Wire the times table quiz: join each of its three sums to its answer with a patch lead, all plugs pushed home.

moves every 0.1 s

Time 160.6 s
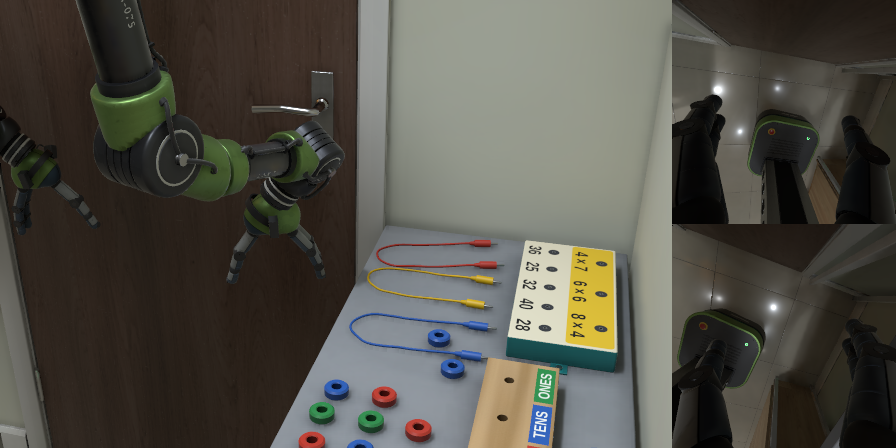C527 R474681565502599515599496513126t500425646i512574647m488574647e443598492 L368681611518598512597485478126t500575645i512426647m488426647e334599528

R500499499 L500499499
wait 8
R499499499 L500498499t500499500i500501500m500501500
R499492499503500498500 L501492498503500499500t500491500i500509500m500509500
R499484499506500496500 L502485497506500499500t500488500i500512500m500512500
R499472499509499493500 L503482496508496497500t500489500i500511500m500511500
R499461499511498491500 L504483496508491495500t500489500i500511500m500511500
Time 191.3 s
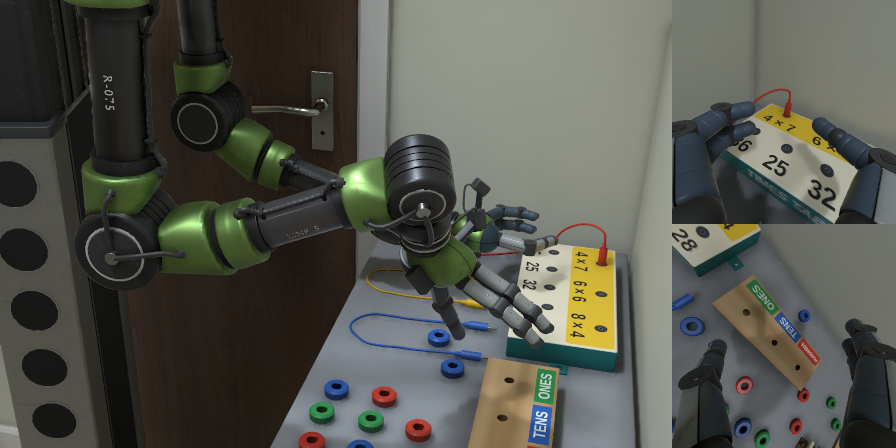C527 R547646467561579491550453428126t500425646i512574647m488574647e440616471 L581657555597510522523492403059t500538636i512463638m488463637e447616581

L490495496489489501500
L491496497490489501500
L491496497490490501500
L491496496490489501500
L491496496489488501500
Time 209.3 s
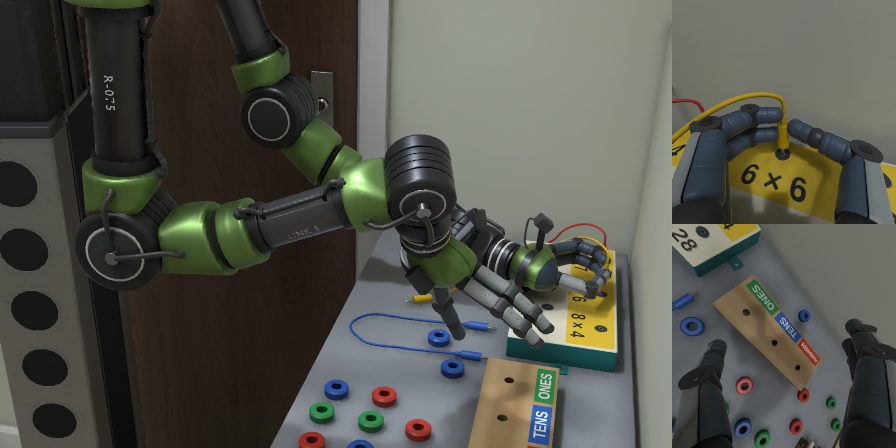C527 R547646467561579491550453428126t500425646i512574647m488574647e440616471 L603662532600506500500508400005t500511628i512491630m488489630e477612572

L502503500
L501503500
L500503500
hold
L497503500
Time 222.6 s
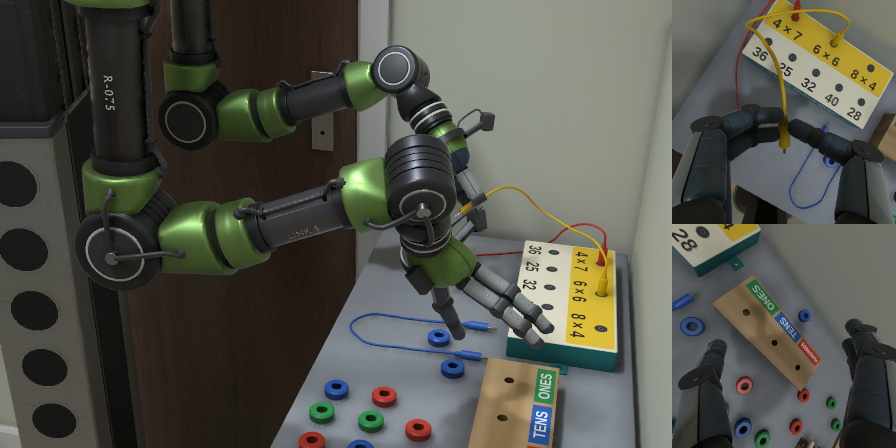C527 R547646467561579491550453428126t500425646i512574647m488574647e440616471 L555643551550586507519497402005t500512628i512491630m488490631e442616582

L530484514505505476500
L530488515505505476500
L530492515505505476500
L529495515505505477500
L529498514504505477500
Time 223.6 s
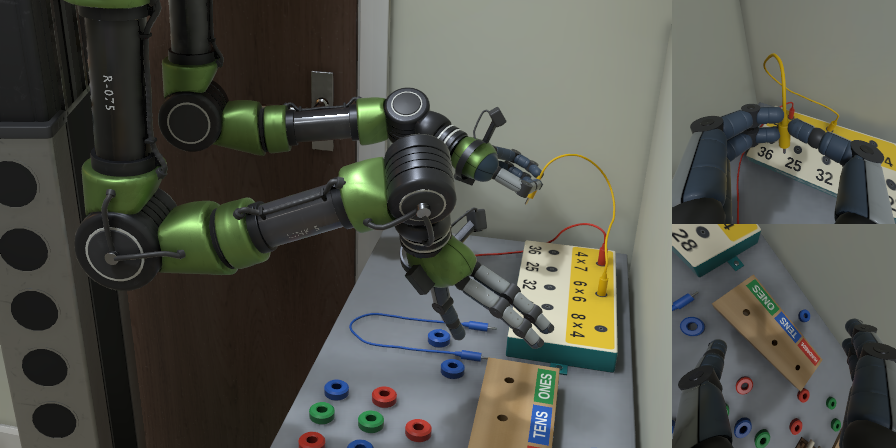C527 R547646467561579491550453428126t500425646i512574647m488574647e440616471 L582640562593536504504503400005t500512628i512491630m488490631e443616581

L522519512504504480500
L519521510504504482500
L516522509504503483500
L513523507503502486500
L510524506502502489500
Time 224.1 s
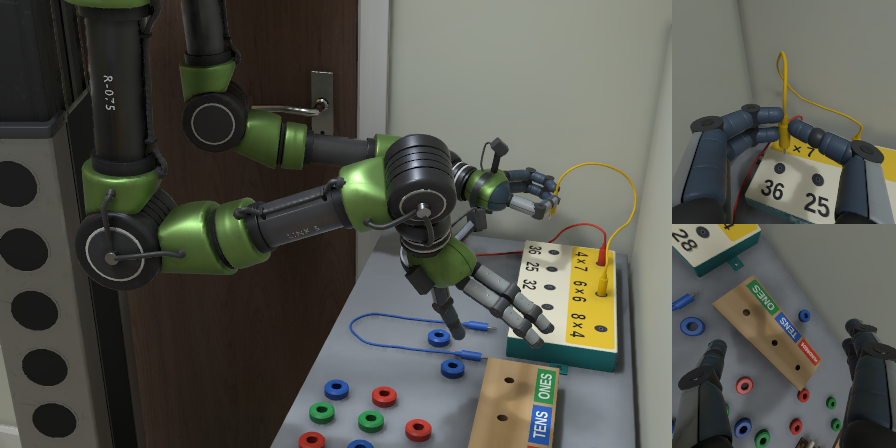C527 R547646467561579491550453428126t500425646i512574647m488574647e440616471 L590648566599512500500507400005t500512628i512491630m488490631e452616581

L508524504501501492500
L505524503
L503521502
L501515501
hold
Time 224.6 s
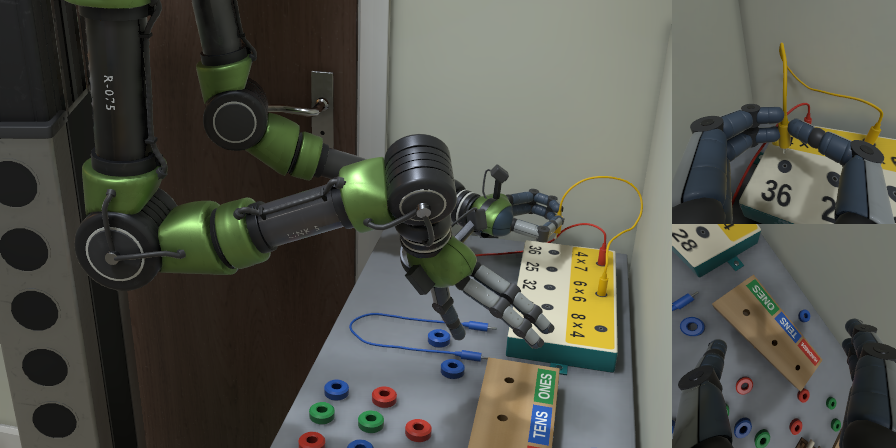C527 R547646467561579491550453428126t500425646i512574647m488574647e440616471 L593657567600505500499508400005t500512628i512491630m488490631e459616581

L499502500
hold
hold
hold
hold
L497504500501501500500
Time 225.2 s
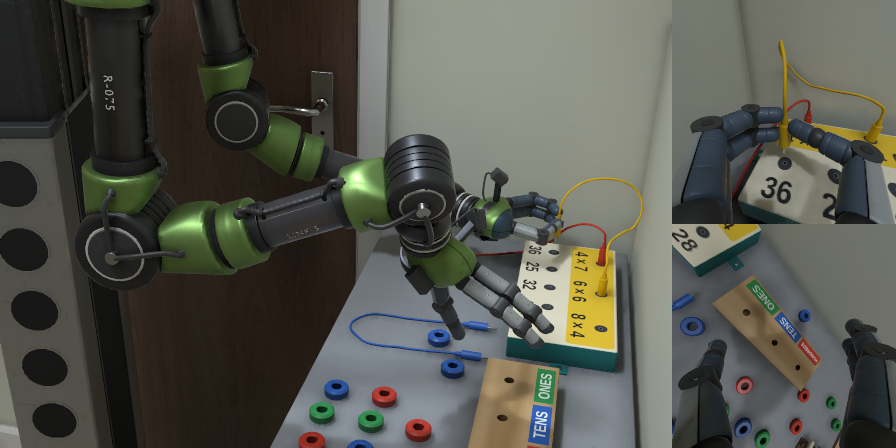C527 R547646467561579491550453428126t500425646i512574647m488574647e440616471 L593658567600505500499508400005t500512628i512491630m488490631e459616581

L495509499502501499500
L496511499
L498509499
L500506500
L501504500
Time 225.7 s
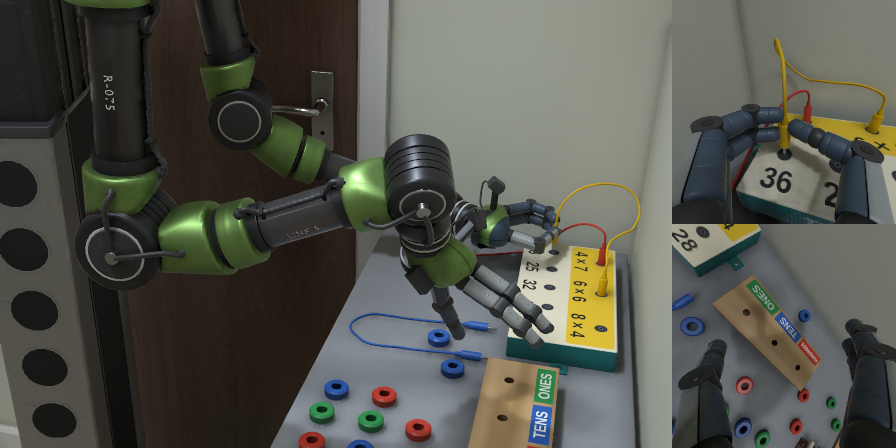C527 R547646467561579491550453428126t500425646i512574647m488574647e440616471 L592662567600504499499510401005t500512628i512491630m488490631e461616581

L502504500
L502503500
L501503500
L499502500
L498502500
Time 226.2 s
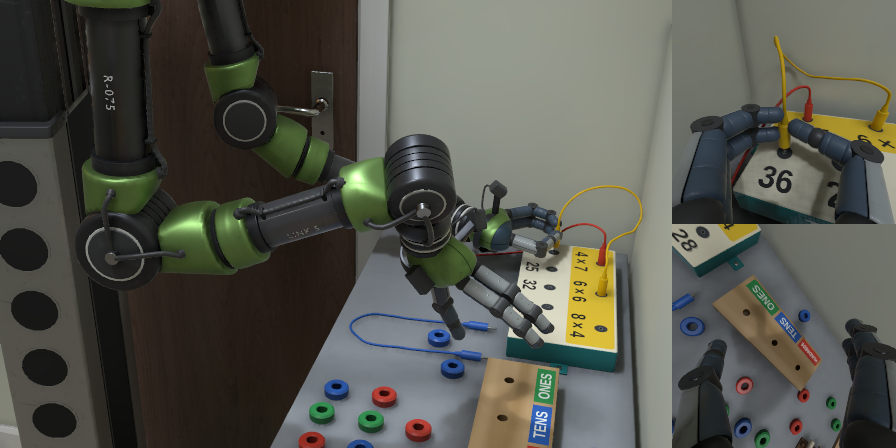C527 R547646467561579491550453428126t500425646i512574647m488574647e440616471 L593663567600504499498510401005t500512628i512491630m488490631e463615581

L496502500
L496502500
hold
hold
hold
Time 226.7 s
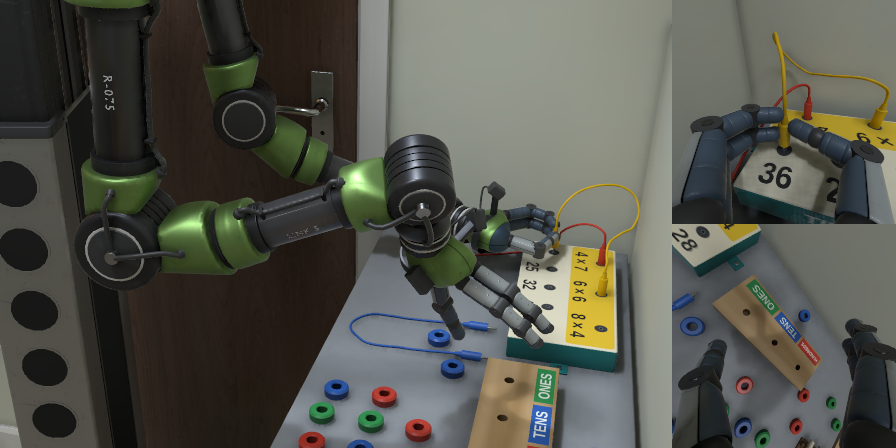C527 R547646467561579491550453428126t500425646i512574647m488574647e440616471 L592664567600504499498510401005t500512628i512491630m488490631e462615581

hold
L498503501t500486491i500511494m500512493
L497505501t500484488i500513492m500514491
L497507502t500484488
L497509502m500514491
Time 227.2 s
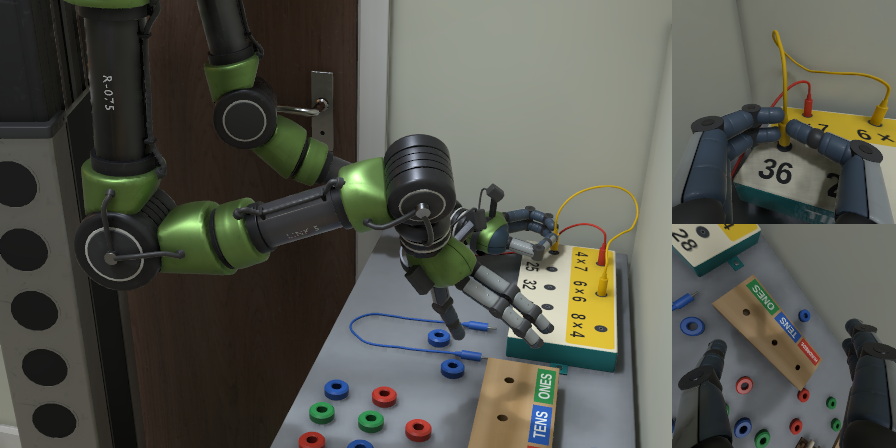C527 R547646467561579491550453428126t500425646i512574647m488574647e440616471 L591665567600504499498510401002t500510626i512492630m488490631e463615581

L498508502t500486491
L498510502t500486491m500514491
L498511502
L498511502
L498510502
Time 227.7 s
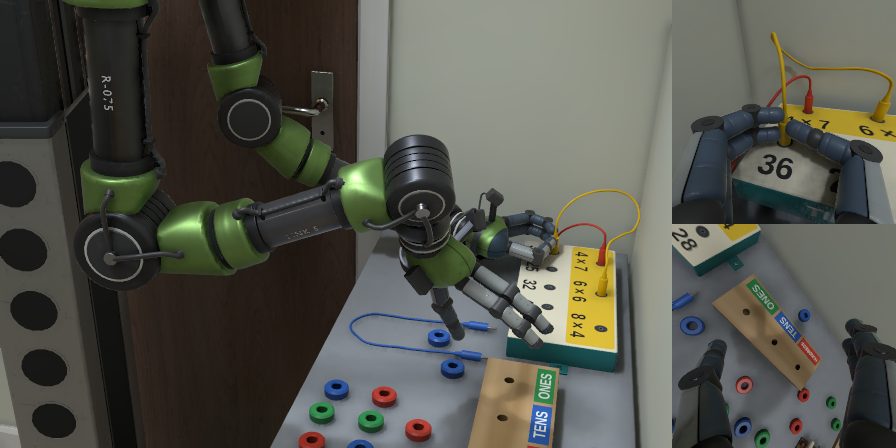C527 R547646467561579491550453427126t500425646i512574647m488574647e440616471 L592667567600503499498510401002t500510626i512492630m488490631e465615581

L499508502
hold
hold
L499505501
L499503501
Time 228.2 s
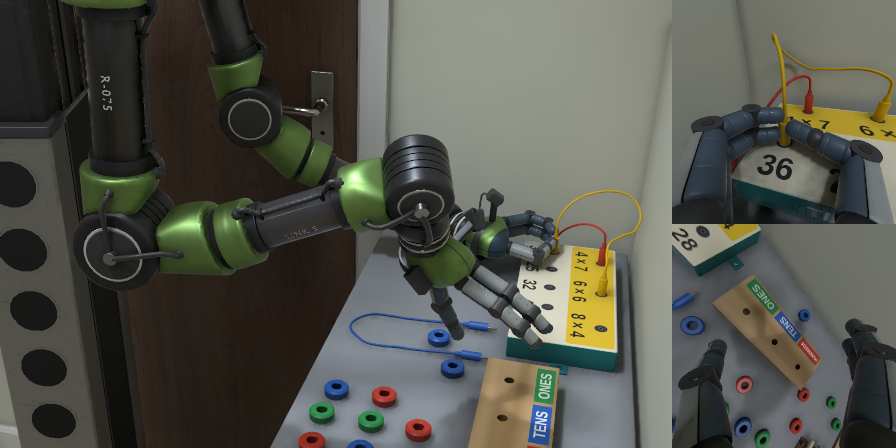C527 R547646467561579491550453427126t500425646i512574647m488574647e440616471 L592667567600503499498510401002t500510626i512492630m488490631e465615581

L498501501
L498500501
hold
hold
hold
R497499490500504500500
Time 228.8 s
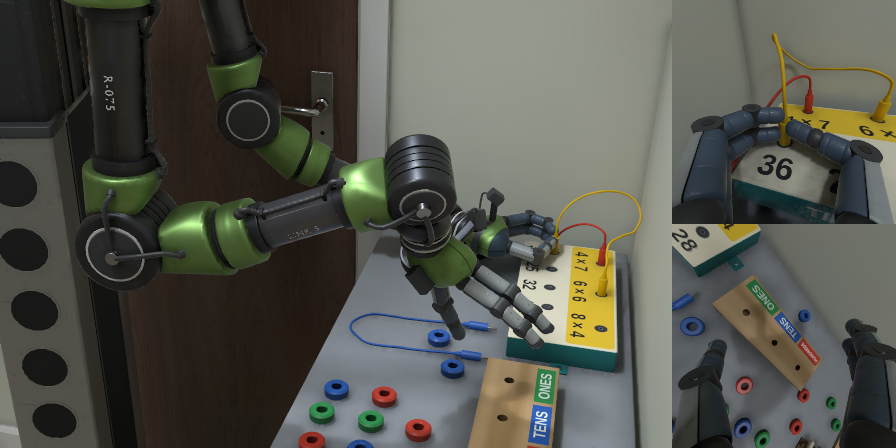C527 R547646467561579491550453427126t500425646i512574647m488574647e440616471 L592666567600504499498510400002t500510626i512492630m488490631e464615581

R496499479500507500500 L498499501t500494498i500504498m500505497
R495500467500510500500 L495498501t500512506i500486505m500487504
R494500461500510500500 L491497501t500525509i500473507m500476506
R494500461500510500500 L485495501t500528509i500473507m500473506
R494499464500509500500 L478494500i500482503m500482503
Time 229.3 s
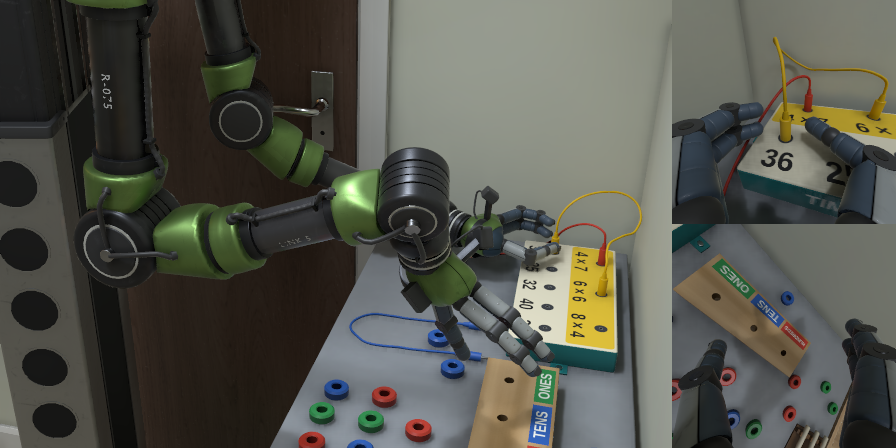C527 R546646453559579484540453421126t500425646i512574647m488574647e440616473 L589666567600504499498510401049t500534636i512468637m488468637e461616581

R495499471500508500500 L470494500t500508501
R496500478499507500500 L463493500
R497500487 L457493501m500499500
L454491501499499500500
R499499499500501500500 L459486498496496502500
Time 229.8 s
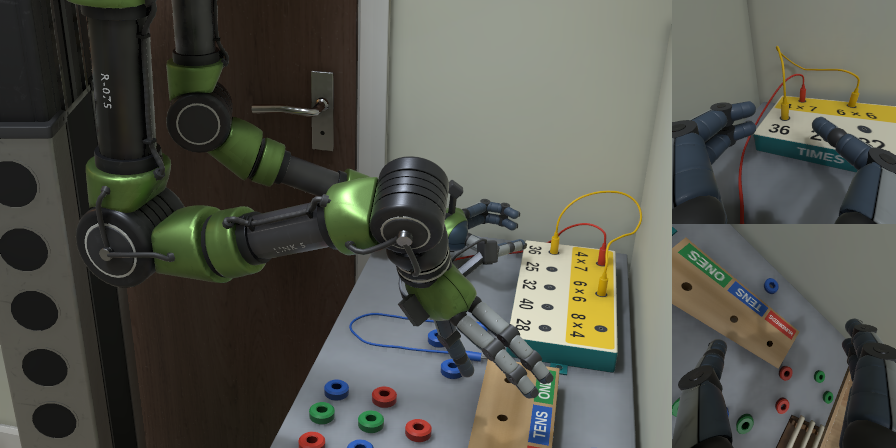C527 R545646446558579479535453419126t500425646i512574647m488574647e440616473 L573663567600505499499510400058t500539636i512463637m488463637e444616580

L466481495493493504500
L475479492489490507500
L480481490485489510500
R499500500 L484485488483488511500
L486488486482488512500
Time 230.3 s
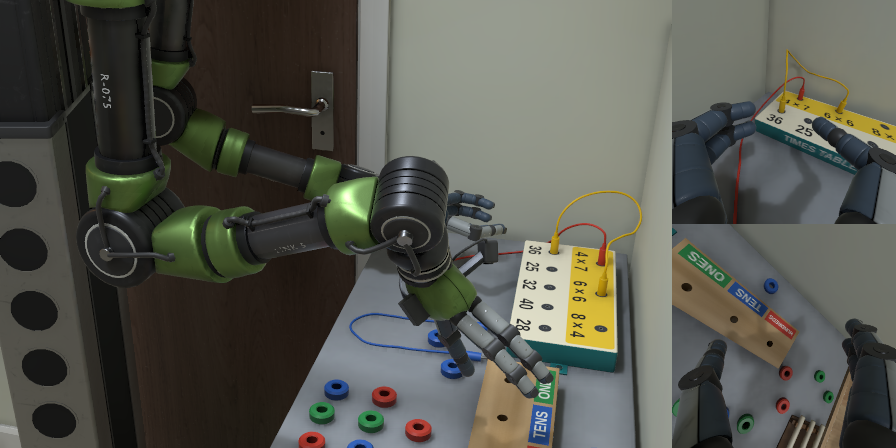C527 R545646446558579479534453419126t500425646i512574647m488574647e441616473 L564656564598518512513493401059t500539636i512463637m488463637e428614582

L488490485481489512500
L489491485481489512500
L490493485481489512500
L492494485481489512500
L493495485481489512500
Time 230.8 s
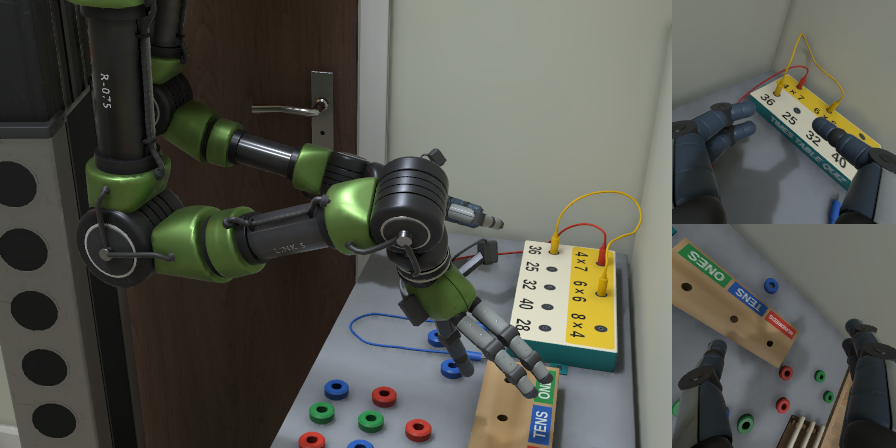C527 R545646446558579479534453419126t500425646i512574647m488574647e441616473 L560654558590539519532471410059t500539636i512463637m488463637e425613588

L493496485481488511500
L494496486481488510500
L494496486480488510500
L495497486480488510500
L495498485481487510500
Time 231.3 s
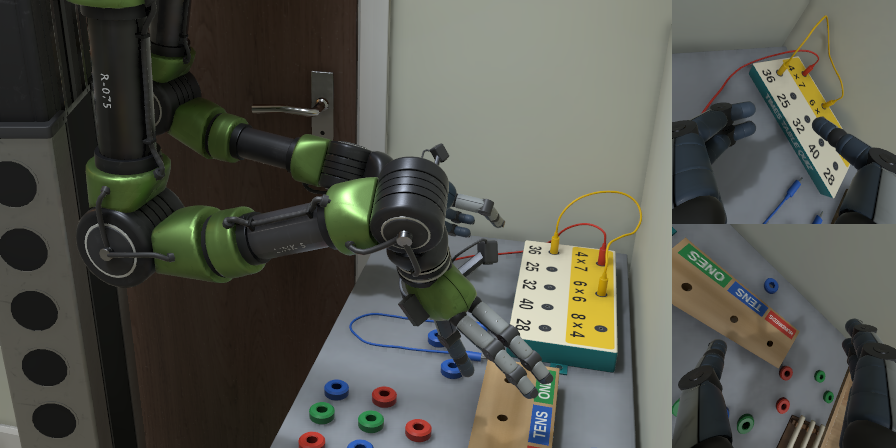C527 R545646446558579479534453419126t500425646i512574647m488574647e441616473 L557653552579557520552454428059t500539636i512463637m488463637e427613591

L495499485481487510500
L496499486481486509500
L496499487481486509500
L496499487481486509500
L496500487482486509500
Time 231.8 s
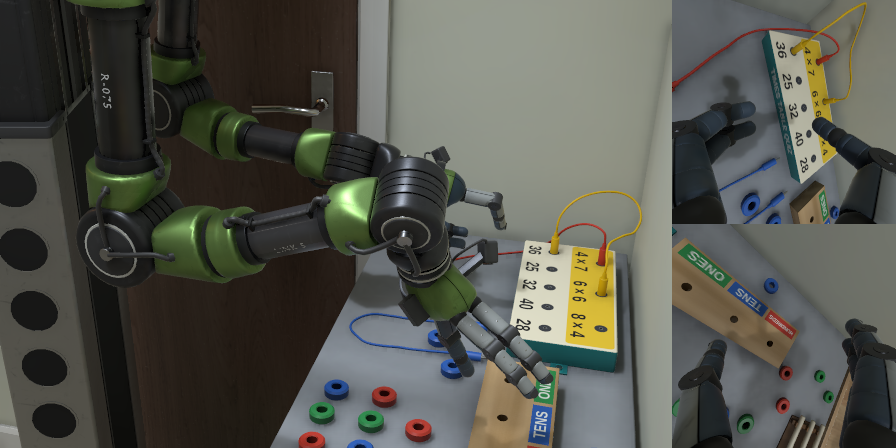C527 R545646446558579479534453419126t500425646i512574647m488574647e441616473 L556653546567572517570446454059t500539636i512463637m488463637e432615590

L496500487482485509500
L497500487482484509500
L497500488483485508500
L498500491488489506500
hold
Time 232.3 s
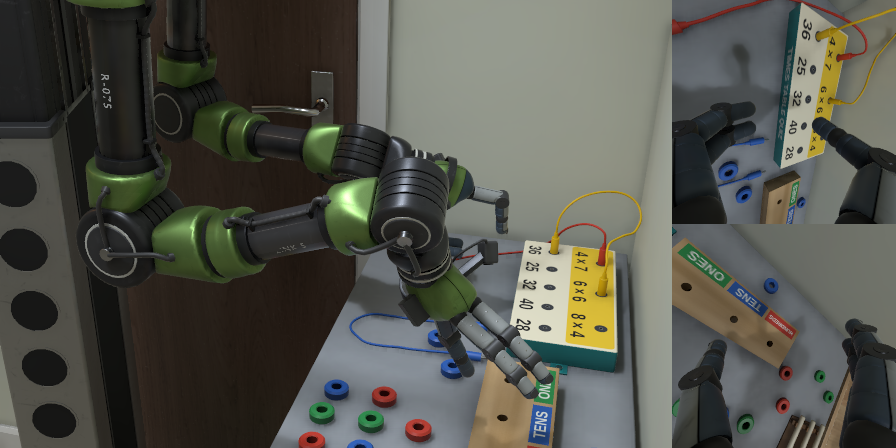C527 R545646446558579479534453419126t500425646i512574647m488574647e441616473 L555654541556582512583447481059t500539636i512463637m488463637e438616588

hold
hold
hold
L498500496494495502500
L498501493489490505500
L498501489485485507500
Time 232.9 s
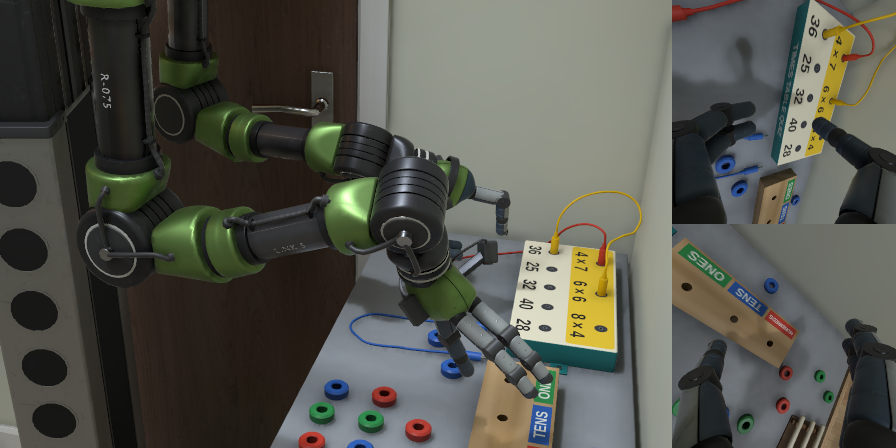C527 R545646446558579479534453419126t500425646i512574647m488574647e441616473 L554654540553584510585448489059t500539636i512463637m488463637e440616587

L497502488484483509500
L497502488484482509500
L497502489485482509500
L497503489485481508500
L497503489486481508500
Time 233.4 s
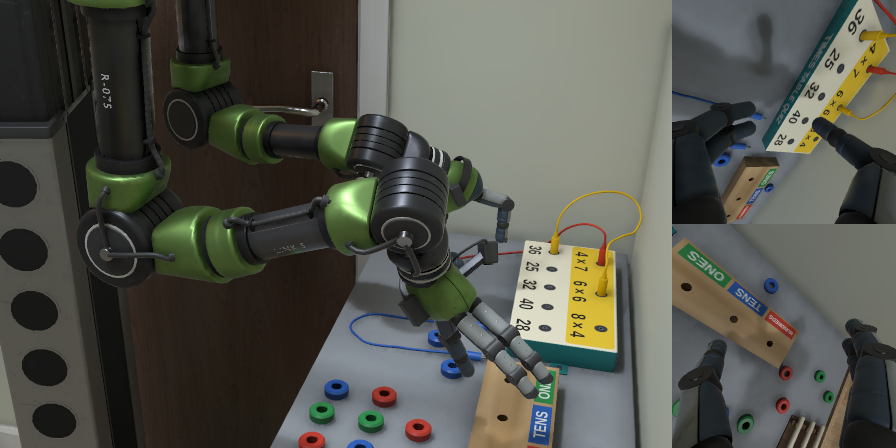C527 R545646446558579479534453419126t500425646i512574647m488574647e441616473 L553655535541591501589460521059t500539636i512463637m488463637e446616583

L498504488487480508500
L498504488487480509500
L498504489488480509500
L498504489489480509500
L498504489490479509500
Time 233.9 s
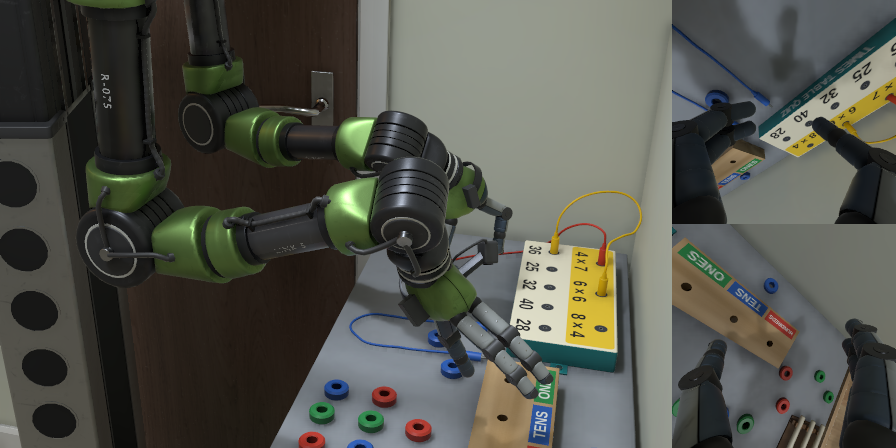C527 R545646446558579479534453419126t500425646i512574647m488574647e440616473 L552657530530595494582477552059t500539636i512463637m488463637e453616577

L498505489490478509500
L497506490491478509500
L498507491493478509500
L498507491494478509500
L498507491496477510500
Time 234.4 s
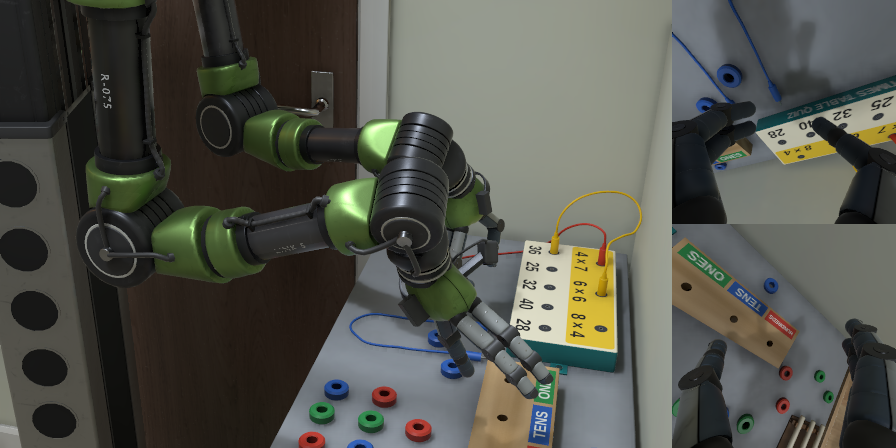C527 R545646446558579479534453419126t500425646i512574647m488574647e440616473 L552660526521597491563494577059t500539636i512463637m488463637e461615570

L498508491497477510500
L499508492499478510500
L499509493501479510500
L500508495502481509500
L500508496503484509500
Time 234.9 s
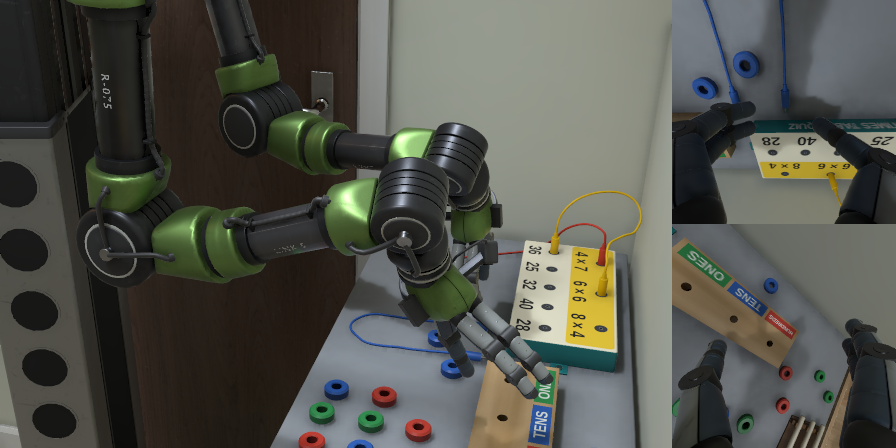C527 R545646446558579479534453419126t500425646i512574647m488574647e440616473 L551664522510599494537502593059t500539636i512463637m488463637e471612563

L500507497503487508500
L499508498503491507500
L499508499503494506500
L499506500503497504500
hold
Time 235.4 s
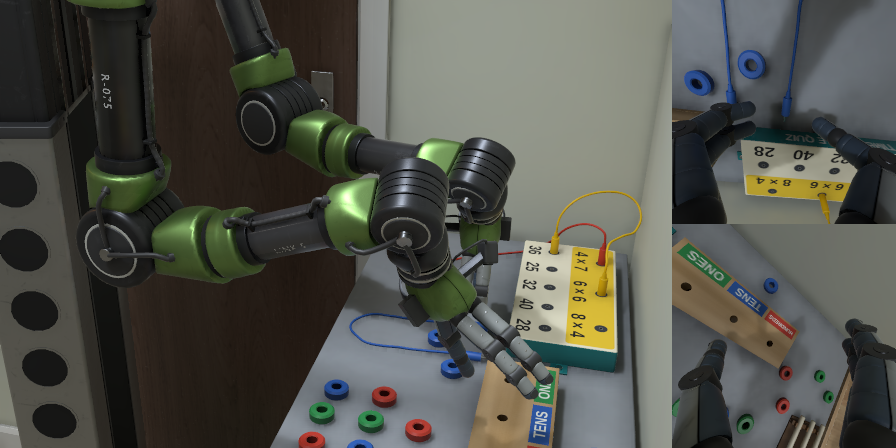C527 R545646446558579479534453419126t500425646i512574647m488574647e440616473 L551668521500600499524501597059t500539636i512463637m488463637e478609558

hold
hold
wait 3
L499503501t500491493i500508493m500508493
L499506502500501500500t500488493i500512493m500512493
L498509503t500489495i500511495m500511495
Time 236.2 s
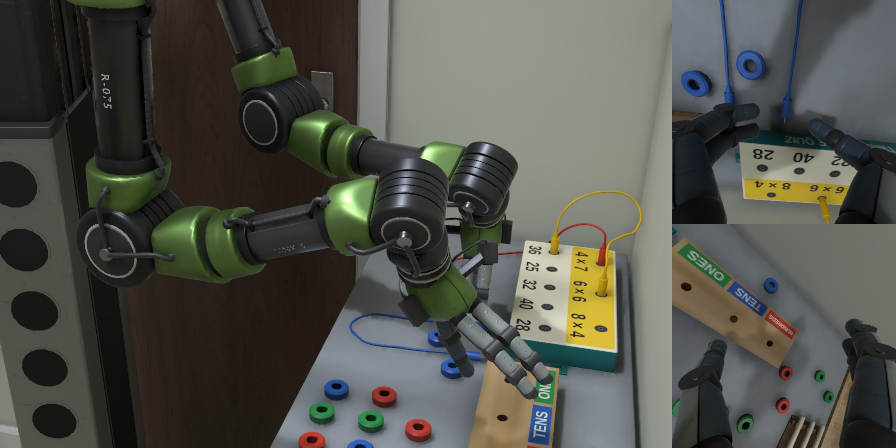C527 R545646446558579479534453419126t500425646i512574647m488574647e440616473 L551669521500600500524500597044t500531631i512470632m488470632e479608557

L498510504500502500500t500491498i500509498m500509498
L498510504
L498510504t500495498i500504499m500504499
L498510503499501499500t500499500i500501500m500501500
L498511503
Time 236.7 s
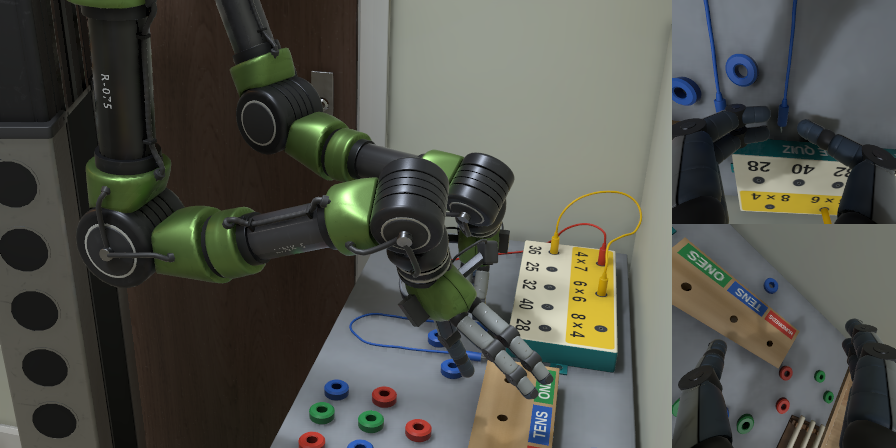C527 R545646446558579479534453419126t500425646i512574647m488574647e440616473 L551673523500600500526500597026t500522629i512479630m488479630e478609558

L499514502
L499516502500501500500
L499517501
L499516501
L499512501
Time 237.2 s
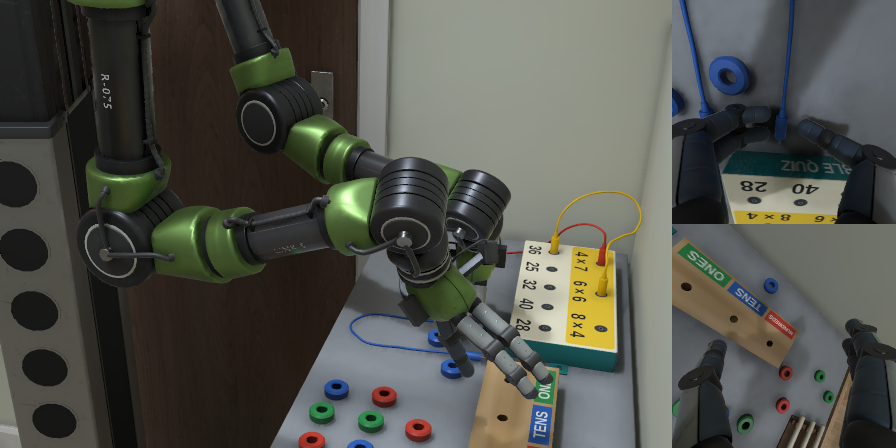C527 R545646446558579479534453419126t500425646i512574647m488574647e440616473 L550680523500600500527500596027t500523629i512479630m488479630e478609558

L499508501
L499504501
hold
hold
Lt500496500i500504500m500504500
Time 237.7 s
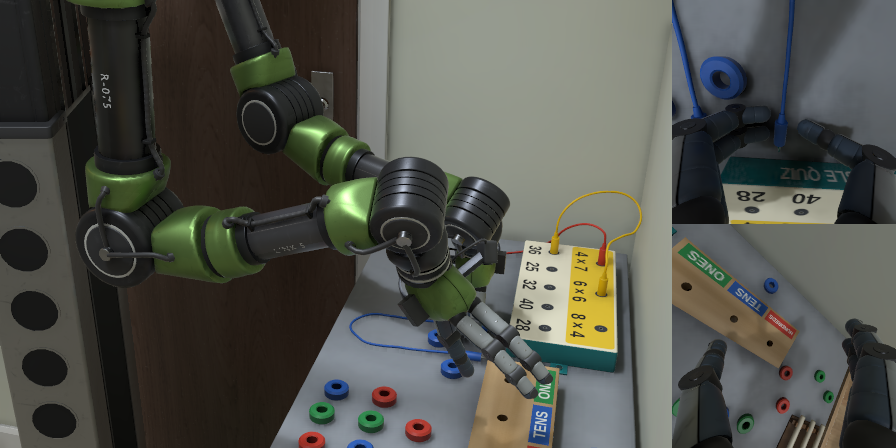C527 R545646446558579479534453419126t500425646i512574647m488574647e440616473 L550682523500600500527500596027t500522629i512479630m488479630e478609558

L499502500i500505500m500505500
Lt500496500i500505500m500505500
Lt500496501i500505500m500505500
Lt500496501i500505500m500505500
Lt500496501i500505500m500505500
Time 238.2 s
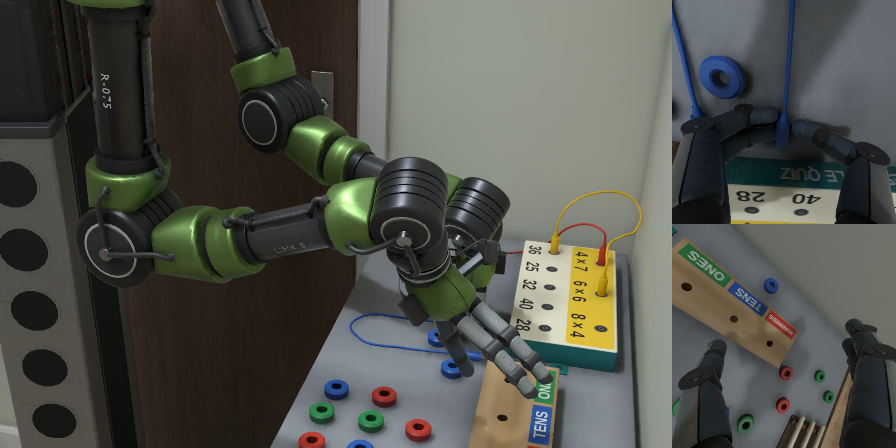C527 R545646446558579479534453419126t500425646i512574647m488574647e440616473 L551682523500600500527500596013t500516629i512486630m488486630e478609558

Lt500496501i500505500m500505500
Lt500496501i500505500m500505500
Lt500501501i500505500m500499500
Lt500500501i500500499m500501499
Lt500496498i500503498m500504498
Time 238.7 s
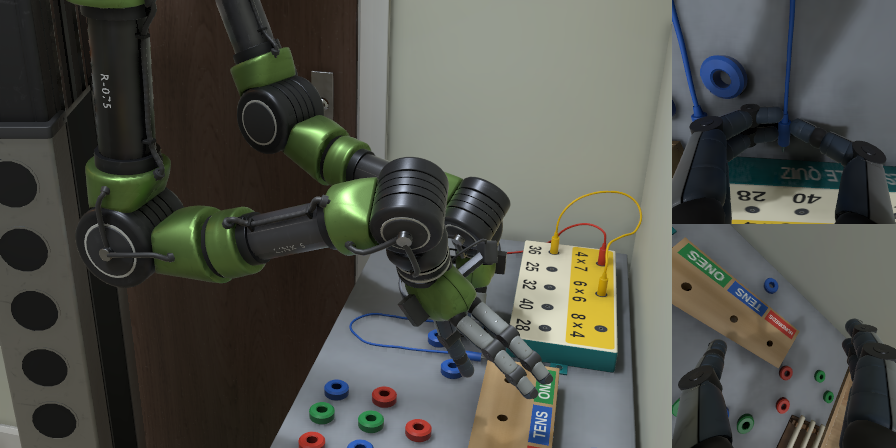C527 R545646446558579479534453419126t500425646i512574647m488574647e440616473 L551682523500600500527500596008t500514629i512490631m488488631e478609558

Lt500492496i500505497m500508497
Lt500489494i500508496m500509496
hold
Lt500491495
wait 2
L499493500498500497500
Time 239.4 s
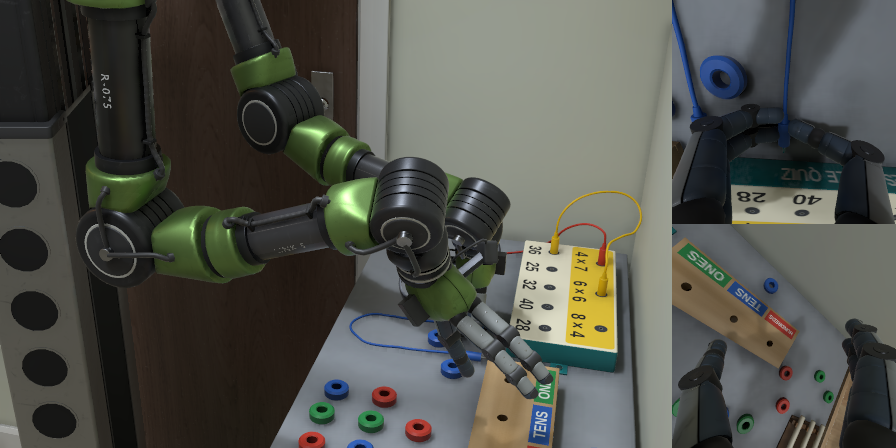C527 R545646446558579479534453419126t500425646i512574647m488574647e440616473 L551682523500600500527500596005t500512628i512491630m488490630e478609558

L498484498495501494500
L498473497492501490500
L497465495491501488500
L498455492489502486500
L498447489489503483500
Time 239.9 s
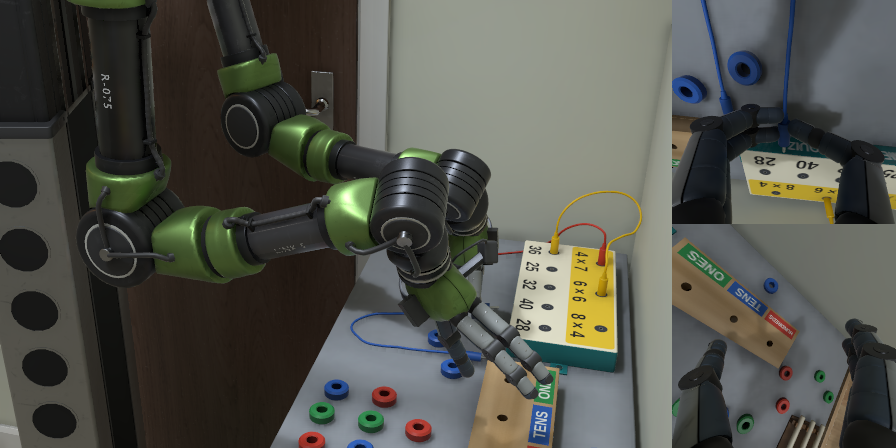C527 R545646446558579479534453419126t500425646i512574647m488574647e440616473 L550671521513599490529506596005t500512628i512491630m488490631e470612563

L498443487491505480500
L498443485495506478500
L498445484498507477500
L498446483500507476500
L498447482501507476500
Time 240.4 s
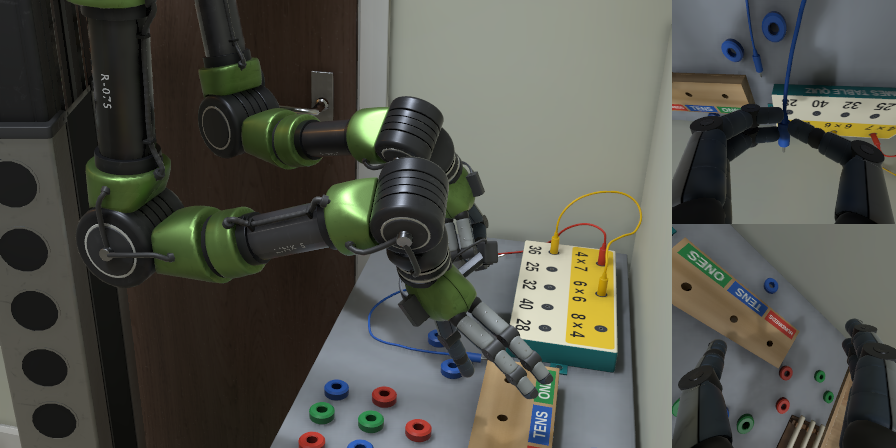C527 R545646446558579479534453419126t500425646i512574647m488574647e440616473 L551648515540589480538503592005t500512628i512491630m488490631e461615568

L498447482501506475500
L499447483502506475500
L499447484502505475500
L499446486503505475500
L499445487503504475500
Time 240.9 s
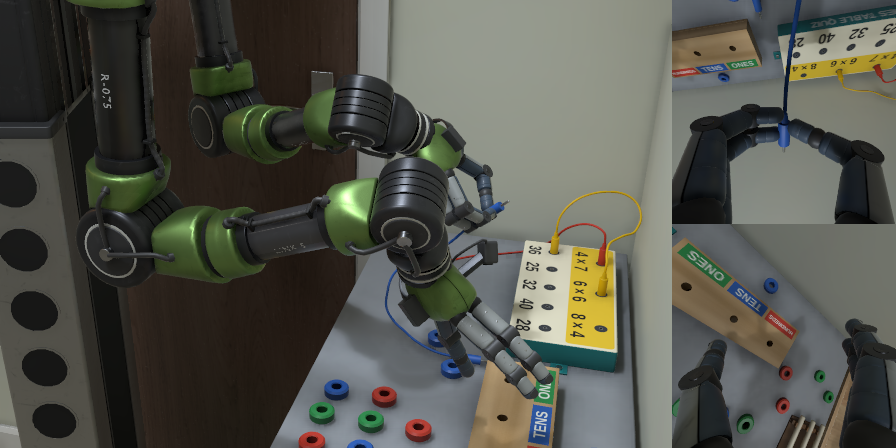C527 R545646446558579479534453419126t500425646i512574647m488574647e440616473 L551626507567571478544486589005t500512628i512491630m488490631e457615569

L499445490504503475500
L500445492504502475500
L500445494504501475500
L500445496504500475500
L499447498505499475500
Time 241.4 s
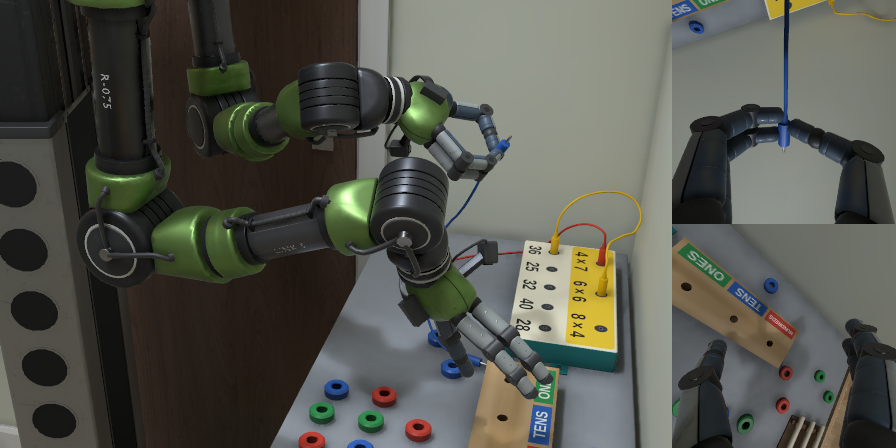C527 R545646446558579479534453419126t500425646i512574647m488574647e441616473 L552603504587546480538466586005t500512628i512491630m488490631e456615569

L498448500507498475500
L498451502508497476500
L497453504509497476500
L496458506510497477500
L495462508512496478500
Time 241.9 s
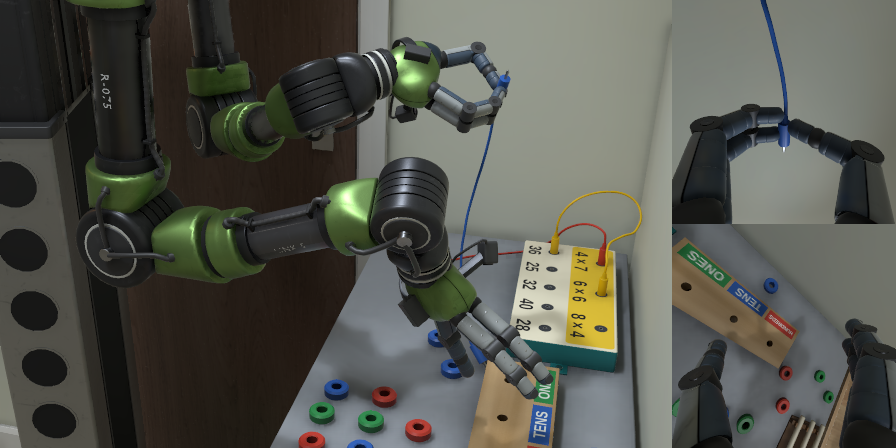C527 R545646446558579479534453419126t500425646i512574647m488574647e441616473 L552582504598516487520446582005t500512628i512491630m488490631e456615568

L493467511513496479500
L490472514514496479500
L487477517515496480500
L484481519516496481500
L482484521518495482500
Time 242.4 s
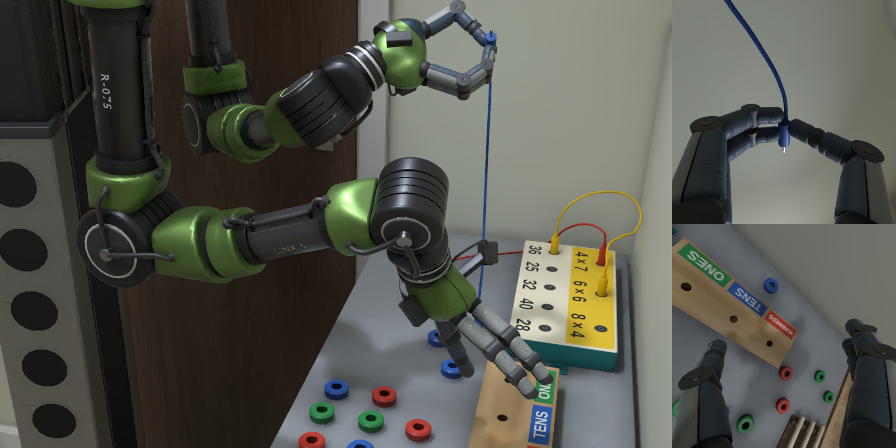C527 R545646446558579479534453419126t500425646i512574647m488574647e441616473 L548570510599490493498428569005t500512628i512491630m488490631e453616573

L480488524519495483500
L478491526519495484500
L476493527520495486500
L475495528520495487500
L475496528521494487500
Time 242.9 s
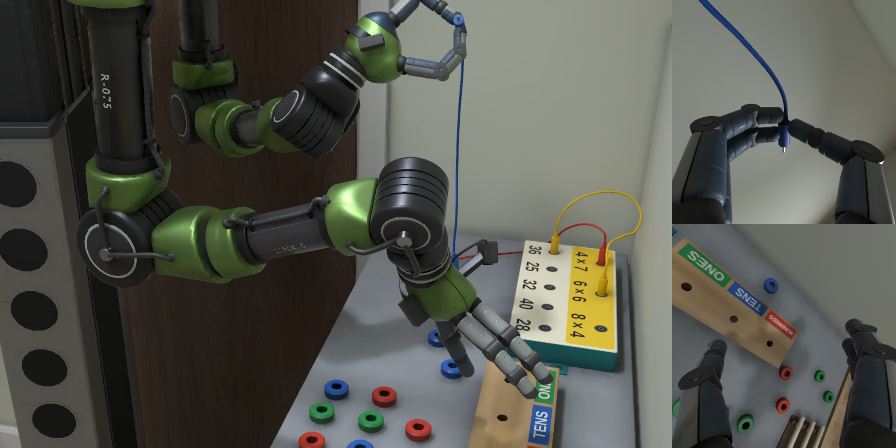C527 R545646446558579479534453419126t500425646i512574647m488574647e441616473 L539566520596471494477414546005t500512628i512491630m488490631e445616586

L476498527521494488500
L476499526522494489500
L478500524522493490500
L481501521521493491500
L487500514515495493500
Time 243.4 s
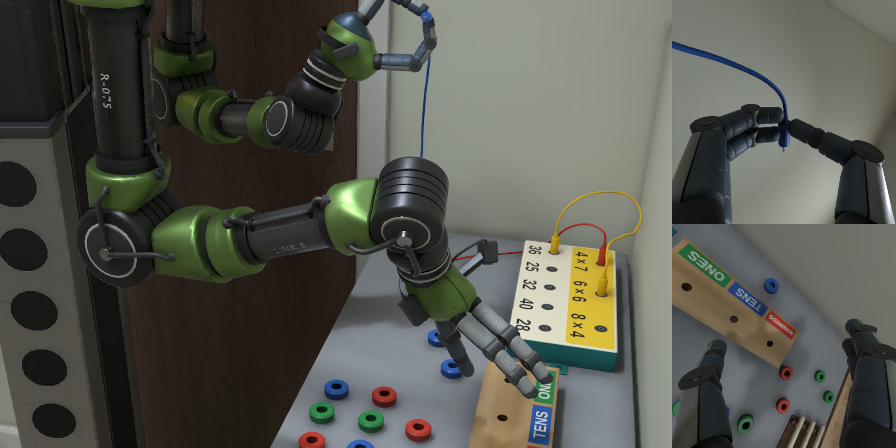C527 R545646446558579479534453419126t500425646i512574647m488574647e441616473 L530565530591459491461409515005t500512628i512491630m488490631e434613600

L493500507508497496500
hold
hold
hold
L496501505507497498500
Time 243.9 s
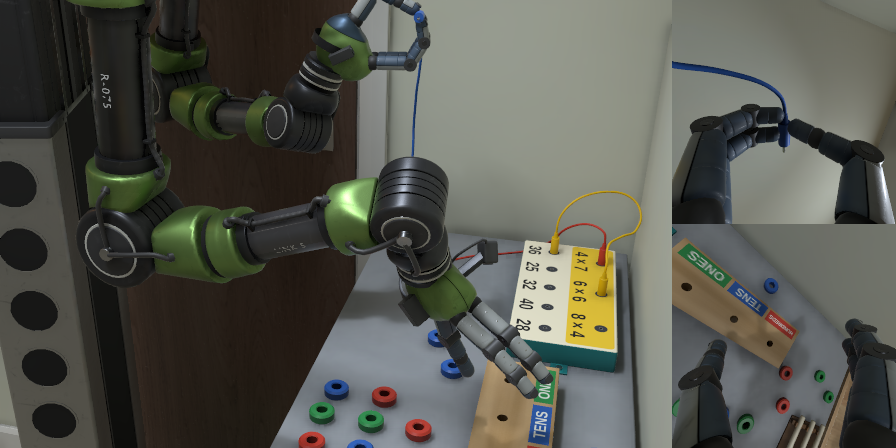C527 R545646446558579479534453419126t500425646i512574647m488574647e441616473 L529566532590457491457410508005t500512628i512491630m488490631e431612602

L494503510514494495500
L494505512520492494500
L496506510522491493500
L500508506522490494500
L505510503522489494500
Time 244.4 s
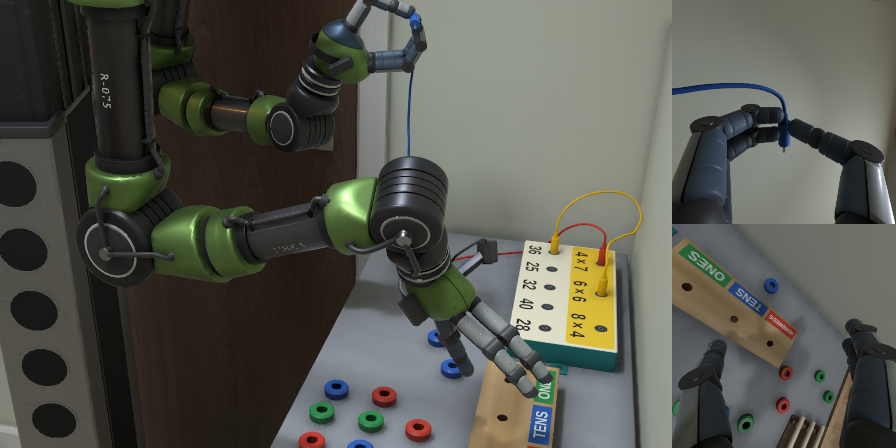C527 R545646446558579479534453419126t500425646i512574647m488574647e441616473 L527567535587453489451415481005t500512628i512491630m488490631e424610603

L510513500522489495500
L514515497522489496500
L519518494522490497500
L523521492522490497500
L528524490523490498500
